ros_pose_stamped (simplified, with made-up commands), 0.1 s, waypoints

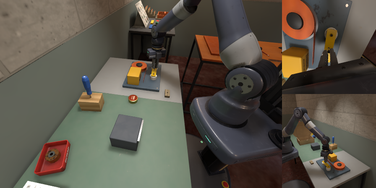R 249 -455 91, -1 1 -100, -99 -14 0, 10. Base. Camera 485 276 534, -15 -72 -68, -98 17 3
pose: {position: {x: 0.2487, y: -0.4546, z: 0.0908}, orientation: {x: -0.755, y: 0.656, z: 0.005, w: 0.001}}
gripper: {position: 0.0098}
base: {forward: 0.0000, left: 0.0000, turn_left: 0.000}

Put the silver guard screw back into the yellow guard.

pose: {position: {x: 0.2495, y: -0.4563, z: 0.0895}, orientation: {x: -0.752, y: 0.659, z: 0.004, w: 0.001}}
gripper: {position: 0.0069}
base: {forward: 0.0006, left: -0.0001, turn_left: 0.000}
